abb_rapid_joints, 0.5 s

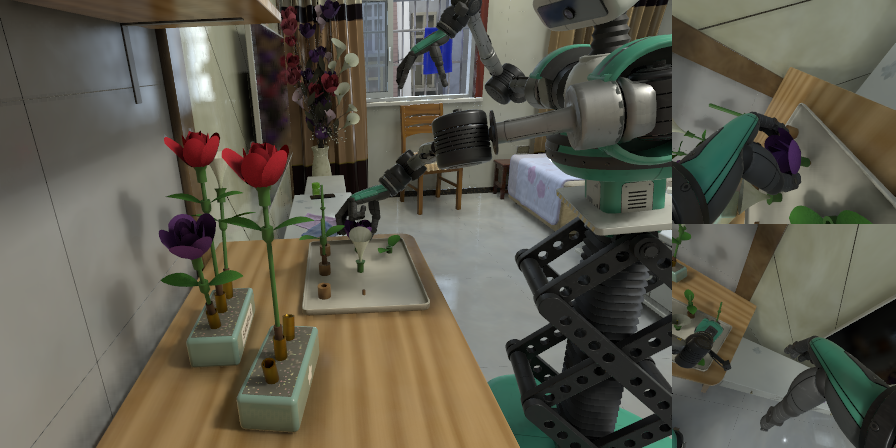R joints 82 73 -29 126 84 -105 44, 403 -280 415, 0 0 -100, 100 0 0, 96, tips 15 -12 123, 21 106 124, 4 106 125, -13 107 122, -28 104 102. L joints 87 -2 -108 74 34 -86 85, 563 -54 61, 17 36 -92, -98 -2 -19, 58, tips 16 -12 124, 26 -91 128, 6 -79 125, -10 -41 58, -22 -41 53. Torso joints 239. Base. Camera 403 986 472, 19 -92 -34, -98 -18 -4
T_ROB_R: MoveAbsJ [81.7,72.8,-29.1,125.7,84.2,-105.2,44.5], vmax, fine, tool0;
T_ROB_R: g_MoveTo 96.0;
T_ROB_R: Set_thumb [14.9,-12.0,123.1];
T_ROB_R: Set_index [21.1,105.6,124.2];
T_ROB_R: Set_middle [3.9,106.3,125.3];
T_ROB_R: Set_ring [-12.5,106.7,121.6];
T_ROB_R: Set_little [-28.1,104.4,102.2];
T_ROB_L: MoveAbsJ [87.4,-1.7,-107.6,73.8,34.0,-85.7,84.9], vmax, fine, tool0;
T_ROB_L: g_MoveTo 57.8;
T_ROB_L: Set_thumb [15.5,-12.0,124.5];
T_ROB_L: Set_index [26.2,-90.5,127.6];
T_ROB_L: Set_middle [6.2,-78.9,125.3];
T_ROB_L: Set_ring [-9.8,-40.6,57.6];
T_ROB_L: Set_little [-21.6,-40.8,52.6];
Set_torso [238.9];
Set_base [0.0,0.0,0.0];

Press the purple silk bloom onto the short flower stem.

T_ROB_L: MoveAbsJ [94.4,1.4,-100.9,77.7,41.1,-97.6,84.9], vmax, fine, tool0;
T_ROB_L: g_MoveTo 43.2;
T_ROB_L: Set_thumb [15.7,-19.5,124.2];
T_ROB_L: Set_index [26.1,-86.0,128.2];
T_ROB_L: Set_middle [5.8,-73.3,124.3];
T_ROB_L: Set_ring [-9.9,-41.0,57.8];
T_ROB_L: Set_little [-21.3,-40.8,52.9];
Set_base [-0.1,-0.1,0.0];
